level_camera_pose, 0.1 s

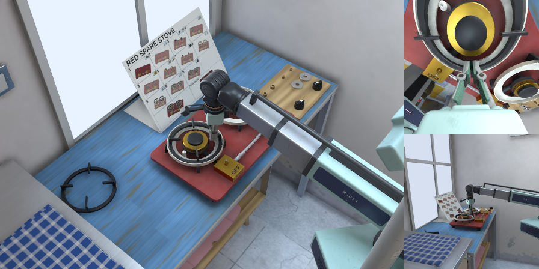R 36 1127 984, -1 100 0, -11 0 99, 5. Base. Camera 1241, 0 75 66, 100 0 0
R509782496499600500489500599005 B500500500

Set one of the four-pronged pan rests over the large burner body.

R509782496499600500489500599021
